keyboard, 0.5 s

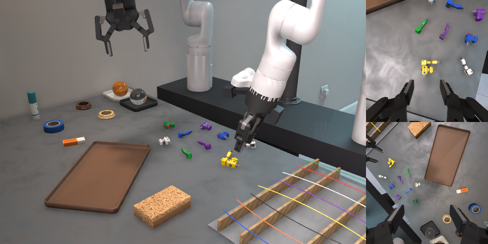R -145 237 1000, 11 99 -10, -99 11 -9, 85. L 148 437 865, -26 95 16, 53 0 85, 52. Camera 1248, 0 41 91, 100 1 0

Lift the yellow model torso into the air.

L> a1 f4 w1
